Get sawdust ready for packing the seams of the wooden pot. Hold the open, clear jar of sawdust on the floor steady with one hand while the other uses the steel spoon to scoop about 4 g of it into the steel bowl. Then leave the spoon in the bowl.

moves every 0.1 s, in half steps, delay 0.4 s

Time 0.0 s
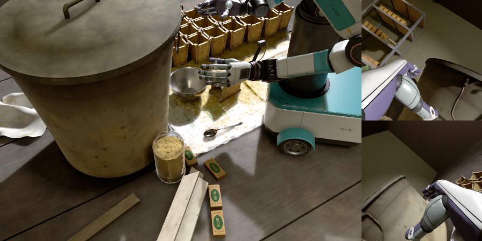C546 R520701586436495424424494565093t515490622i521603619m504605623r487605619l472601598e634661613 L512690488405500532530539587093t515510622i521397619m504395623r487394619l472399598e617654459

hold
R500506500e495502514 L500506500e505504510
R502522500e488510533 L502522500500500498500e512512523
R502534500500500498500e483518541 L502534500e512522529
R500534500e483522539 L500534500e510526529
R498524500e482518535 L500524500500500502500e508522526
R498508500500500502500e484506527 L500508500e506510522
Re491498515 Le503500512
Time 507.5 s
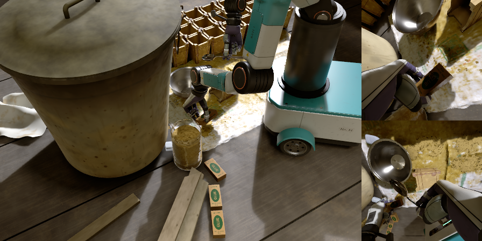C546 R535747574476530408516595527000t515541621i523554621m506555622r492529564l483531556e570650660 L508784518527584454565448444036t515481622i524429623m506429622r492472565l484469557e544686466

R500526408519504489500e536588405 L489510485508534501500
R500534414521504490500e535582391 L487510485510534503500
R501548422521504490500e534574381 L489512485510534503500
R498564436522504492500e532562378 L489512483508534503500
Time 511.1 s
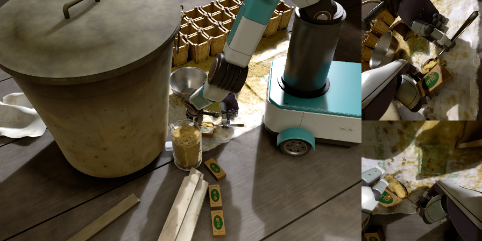C546 R532795520494541409518590539000t515541621i523554621m506555622r492529564l483531556e571691588 L502797516483596478483475405036t515481622i524429623m506429622r492472565l484469557e525679463

R516468497479502515500 L512456497
R514470497481502515500 L510458495
R512476497483502513500 L510466497
R508486497 L506480500
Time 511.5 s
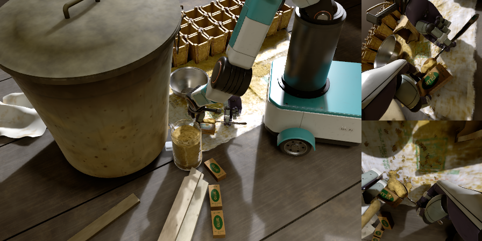C546 R534791520486524404509597523000t515541621i523554621m506555622r492529564l483531556e578691592 L504792516483596478483475405036t515481622i524429623m506429622r492472565l484469557e527677458

R504496498496500504500 L504494498
hold
hold
R500498500
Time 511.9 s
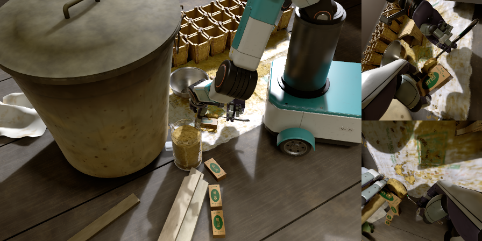C546 R537784519482507402498600508000t515541621i523554621m506555622r492529564l483531556e586690594 L506783516483596478483475405036t515481622i524429623m506429622r492472565l484469557e530675450

hold
hold
hold
hold
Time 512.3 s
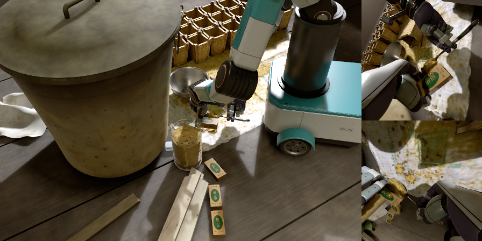C546 R538784519482506402497600507000t515541621i523554621m506555622r492529564l483531556e587690593 L506783515483596478483475405036t515481622i524429623m506429622r492472565l484469557e530674450

hold
hold
hold
hold
